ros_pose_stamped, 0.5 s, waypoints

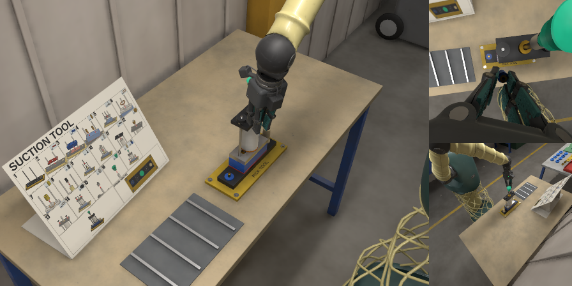R 611 81 259, 13 -11 -99, -60 -80 1, 18. Base. Camera 345 961 1058, 29 -66 -69, -91 -41 1
pose: {position: {x: 0.6114, y: 0.0810, z: 0.2591}, orientation: {x: 0.946, y: -0.313, z: 0.079, w: 0.030}}
gripper: {position: 0.0176}
base: {forward: 0.0000, left: 0.0000, turn_left: 0.000}

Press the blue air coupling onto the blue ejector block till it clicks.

pose: {position: {x: 0.6732, y: 0.1426, z: 0.2308}, orientation: {x: 0.805, y: -0.587, z: 0.070, w: 0.050}}
gripper: {position: 0.0004}
